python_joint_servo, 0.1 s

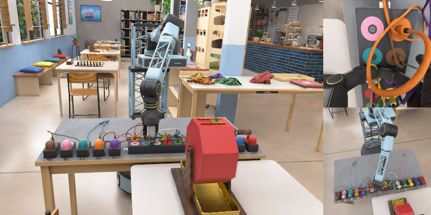R joints 3 72 -26 68 38 49 152, 848 -226 55, -1 5 -100, -98 19 2, 0, tips 0 -11 158, 30 95 176, 0 9 161, -30 95 176. Torso joints 640. Base. Camera 1984 -549 614, -91 29 -31, 30 95 4
arm.servo_j([0.048, 1.255, -0.458, 1.195, 0.656, 0.861, 2.658])
arm.gripper.move(0.000)
arm.move_thumb(0.000, -0.011, 0.158)
arm.move_index(0.030, 0.095, 0.176)
arm.move_middle(0.000, 0.009, 0.161)
arm.move_ring(-0.030, 0.095, 0.176)
torso.move(0.640)
base.move(0.000, 0.000, 0.000)

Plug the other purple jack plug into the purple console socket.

arm.servo_j([0.047, 1.255, -0.458, 1.196, 0.657, 0.859, 2.658])
arm.gripper.move(0.001)
arm.move_thumb(0.000, -0.010, 0.156)
arm.move_index(0.030, 0.102, 0.173)
arm.move_middle(0.000, 0.004, 0.157)
arm.move_ring(-0.030, 0.102, 0.172)
